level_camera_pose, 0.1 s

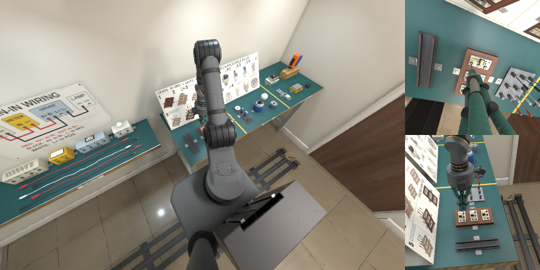R 2 794 590, 0 100 -1, -4 1 100, 5. Camera 892, 0 85 53, 100 0 0
R500698397500600499496501600005

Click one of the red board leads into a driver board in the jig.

R500701397500600499496501600000
